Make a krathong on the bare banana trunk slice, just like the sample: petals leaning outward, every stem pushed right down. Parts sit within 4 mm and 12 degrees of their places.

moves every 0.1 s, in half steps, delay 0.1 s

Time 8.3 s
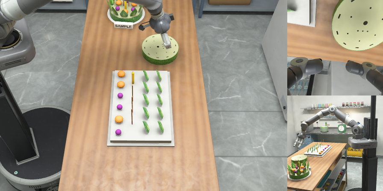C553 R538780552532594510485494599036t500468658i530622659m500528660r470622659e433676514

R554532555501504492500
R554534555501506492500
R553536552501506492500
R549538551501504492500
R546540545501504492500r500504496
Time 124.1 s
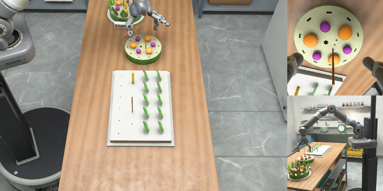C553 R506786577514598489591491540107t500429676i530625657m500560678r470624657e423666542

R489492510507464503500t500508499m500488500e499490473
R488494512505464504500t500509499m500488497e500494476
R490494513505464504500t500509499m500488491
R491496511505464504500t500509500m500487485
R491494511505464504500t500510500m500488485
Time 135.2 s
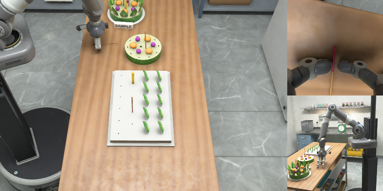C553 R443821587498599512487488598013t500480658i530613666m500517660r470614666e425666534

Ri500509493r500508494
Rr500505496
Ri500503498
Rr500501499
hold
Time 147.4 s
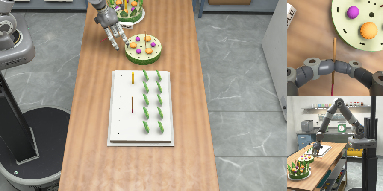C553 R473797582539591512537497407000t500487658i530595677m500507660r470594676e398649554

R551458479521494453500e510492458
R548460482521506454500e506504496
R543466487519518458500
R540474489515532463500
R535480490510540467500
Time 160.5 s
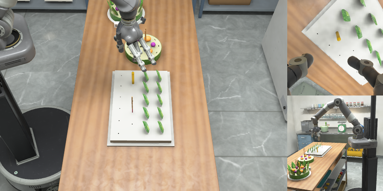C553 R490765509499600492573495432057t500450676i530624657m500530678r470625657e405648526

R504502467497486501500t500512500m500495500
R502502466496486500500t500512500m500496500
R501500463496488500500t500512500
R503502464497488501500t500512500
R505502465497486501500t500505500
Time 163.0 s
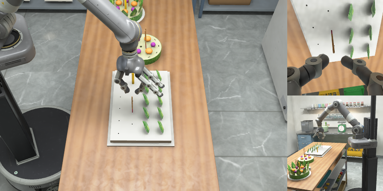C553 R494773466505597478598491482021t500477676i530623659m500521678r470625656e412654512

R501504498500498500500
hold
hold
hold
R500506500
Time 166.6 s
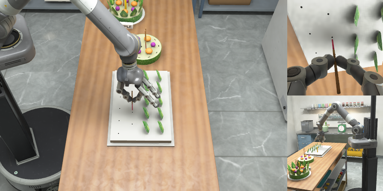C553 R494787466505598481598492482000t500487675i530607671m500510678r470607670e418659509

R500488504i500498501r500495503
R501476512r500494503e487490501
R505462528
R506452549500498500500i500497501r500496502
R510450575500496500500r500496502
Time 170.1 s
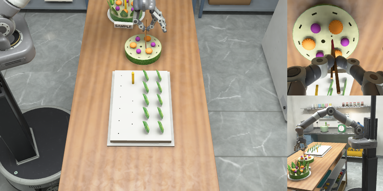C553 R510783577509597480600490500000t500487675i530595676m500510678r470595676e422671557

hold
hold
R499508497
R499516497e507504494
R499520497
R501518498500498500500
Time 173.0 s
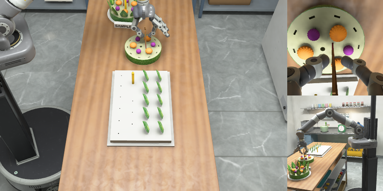C553 R510794577510597480600490501020t500477675i530617663m500521678r470618663e425675558

R500498500r500505496
R500488500
R500476500
R500456500i500501499r500501499
R499438497
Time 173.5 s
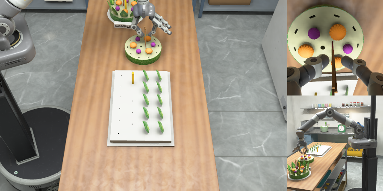C553 R510790577510597480600490500021t500477675i530624658m500521678r470623658e423673557

R498432495499498502500
R497436488499494502500r500502498
R491446465499486502500
R486454443499476502500t500496500m500503500
R482466428500470500500
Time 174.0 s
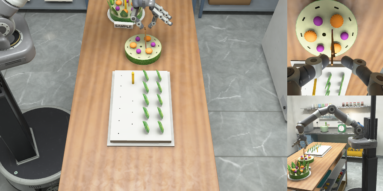C553 R508774571511597480599491509021t500477675i530625657m500521678r470623659e417662550

R481476421499466502500
R480486418499464502500
R482492419499464502500
R480496418499466502500
R481500421499466502500
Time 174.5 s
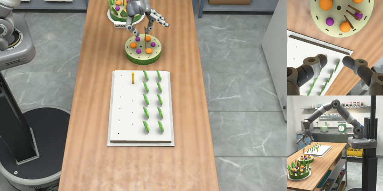C553 R504769552516597484592491538027t500473676i530625657m500524678r470623659e410653539

R481504421499466502500
R481506421499466502500
R480512418499466502500
R479518420500466500500
R482524419500466500500
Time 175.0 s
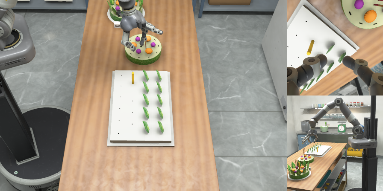C553 R498771528519598490572493569028t500473676i530625657m500524678r470623659e403647523

R483530422499466502500
R484540434499470502500
R487544450500478500500
R493536473500488500500
R497526488
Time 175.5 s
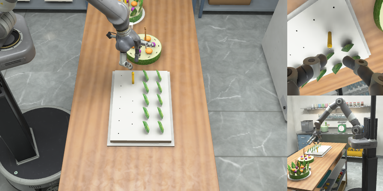C553 R494781510521598495551493586028t500473676i530625657m500524678r470623659e405648512

R499514497
R500504500498500499500
hold
R500498500500500500500
R500500500
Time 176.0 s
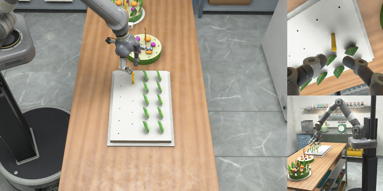C553 R493783510521598495550494587028t500473676i530625657m500524678r470623659e406649512

hold
R500508500
R500516500
R499530502
R499544502
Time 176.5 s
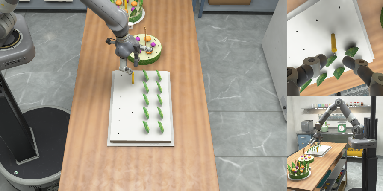C553 R494786509521598495550494587028t500473676i530625657m500524678r470623659e408650512

R500550500
R500546500
R500534500
R498522499
R498510499
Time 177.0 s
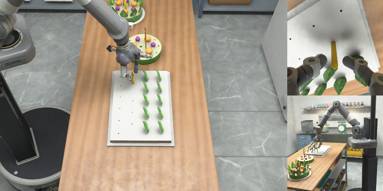C553 R494797510521598495550494586028t500473676i530625657m500524678r470623659e414655512

R499504502
hold
hold
Rt500503500m500496500r500502498
Rt500504500m500495500
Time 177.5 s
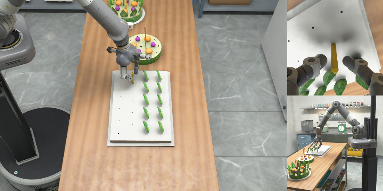C553 R493798510521598495550494587027t500473676i530625657m500524678r470623659e415656512

Rt500504500m500495500
R500500500t500504500m500495500
Rt500504500m500495500
Rt500504500m500495500
Rt500504500m500495500
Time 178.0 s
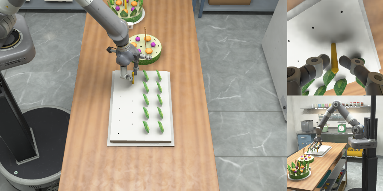C553 R493798510521598495550494587013t500479675i530625657m500516678r470622660e415656512

Rt500504500m500495500
Rt500504500m500495500
Rt500501500m500497499
Rt500504498i500496504m500491496r500500499
Rt500508496i500493506m500486493r500496503
Rt500509496i500493506m500486493r500493506
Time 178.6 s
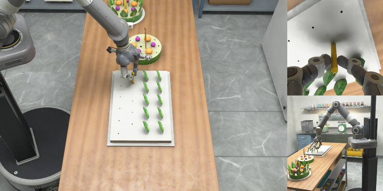C553 R493798510521598495550494587007t500482675i530622660m500512678r470618663e415656512

R500490500t500509497i500492506m500486494r500494505
R500480500i500492506r500495503
R500470500i500492506r500495503
R500464500i500492505
R501466498i500492505r500501499
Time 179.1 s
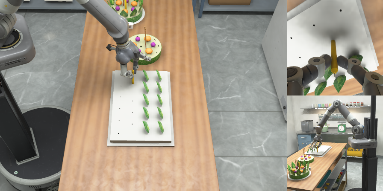C553 R494792510521598495550494587006t500482675i530610669m500512678r470604673e411653512

R501476498i500492505
R500488500i500492505
hold
hold
R500492504
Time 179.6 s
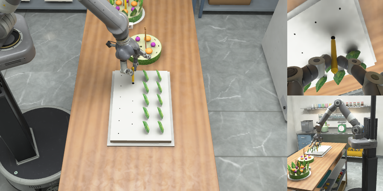C553 R494789510521598495550494587006t500482675i530600675m500512678r470603674e409651512

R501480512500496500500
R504468530500492500500
R508462550500488500500
R511458573500484500500
R513458587500480500500
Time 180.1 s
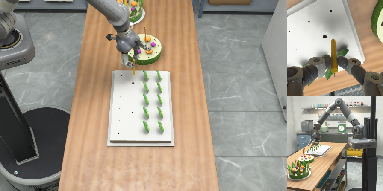C553 R495780521521598497542494591006t500482675i530599675m500512678r470602674e406648515

R515460592499478502500
R514466596499478502500
R516472597500476500500
R516478601501476498500
R514490601500476500500
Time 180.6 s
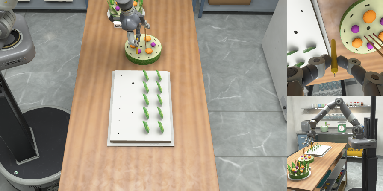C553 R499771547522598501521494598006t500482675i530599675m500512678r470602674e406648522

R515500599500476500500
R516516591501480498500
R513532578501482498500e535528520
R508548554500486500500
R505554533500492500500
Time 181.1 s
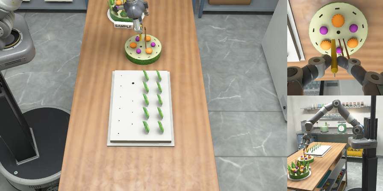C553 R502778570521598504503495600006t500482675i530599675m500512678r470602674e415655529

R503544517501496498500
R499528506
R498512499
hold
hold
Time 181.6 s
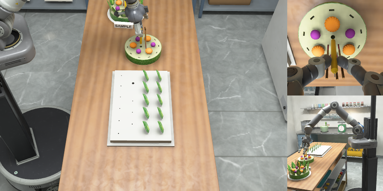C553 R503785572521598505501495600006t500482675i530599675m500512678r470602674e418658531

hold
R501508498
R501516498
R500520500
R499518502
R500516500
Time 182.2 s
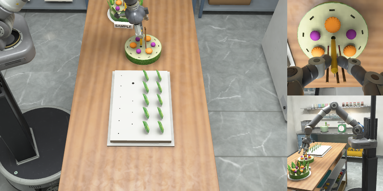C553 R503788572521598505501495600006t500482675i530599675m500512678r470602674e420660532

R500512500
R500512500
R500514500
R500516500
R500516500
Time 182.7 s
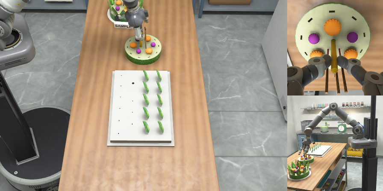C553 R503792572521598505501495600006t500482675i530599675m500512678r470602674e421662532

R500518500
R500518500
R500512500
hold
R498502499
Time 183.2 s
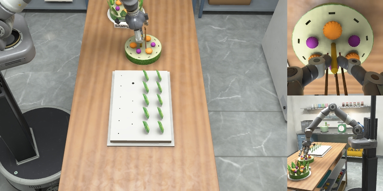C553 R503796572521598505501495600006t500482675i530599675m500512678r470602674e423663533

hold
Rt500507497m500490496r500505497
Rt500502499m500497499r500502499
R500500500t500499500m500501500r500501500
Rt500498500m500502500r500499501
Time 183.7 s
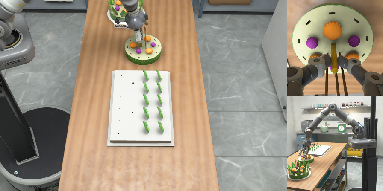C553 R503796572521598505501495600008t500481675i530599675m500513678r470604673e423663533

Rt500496500m500503500
Rt500495500m500504500
Rt500491500i500512492m500510500r500509494
Rt500495500i500519488r500511492
Ri500519487r500517488
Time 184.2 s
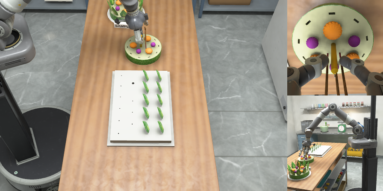C553 R503796572521598505501495600024t500474675i530609669m500522678r470607671e423663533

Ri500513490r500512491
hold
Ri500508493r500506495
R500496500i500507494r500507494
R500488500i500505496r500506495
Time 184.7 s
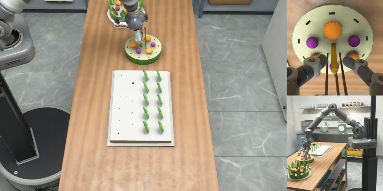C553 R503796572521598505501495600027t500474675i530621661m500524678r470619662e423663533

R500474500i500502498r500504496
R498450499i500501499
R499430497r500501499
R500426491499508502500r500503497
R501430483499520502500r500503497
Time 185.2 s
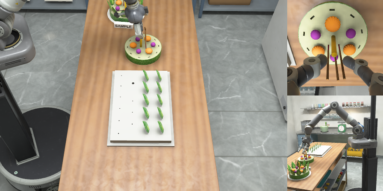C553 R503781571522598504503495600027t500474675i530624657m500524678r470622660e416657531

R501442463499540502500r500504496
R501454445497560501500m500499500r500503497
R502468433495570502500t500503500i500498501m500495499r500503497
R501480430495574502500t500499500i500500499m500499500r500504496
R502488428497576503500t500503499i500499501m500495498r500503497
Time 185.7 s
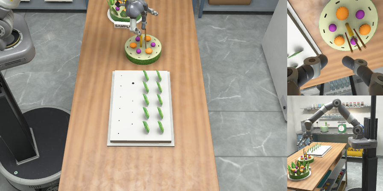C553 R503770556519598491555497583024t500475675i530623658m500522678r470620661e410652534

R502492428497576503500t500500501i500502499m500502500r500505496
R504496427496576505500
R504498427498576505500t500499501m500503501
R502500427498574505500r500504496
R502502427498574505500
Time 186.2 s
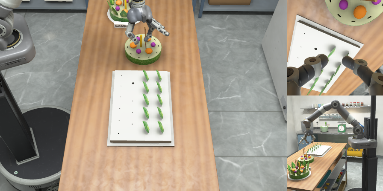C553 R503768536504598480597501524025t500474676i530625657m500523678r470623659e414655536

R502504427498576504500
R502506427500576504500r500504496
R503506425500574504500
R503506425500574504500
R503508425503574503500e532530462
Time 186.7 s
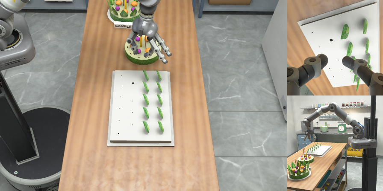C553 R504770515485598484588505453025t500474676i530625657m500524678r470622659e423663532

R501510424503574503500
R500510421503576503500
R501512426504576502500r500504496
R501512426504574500500
R500512423504574500500
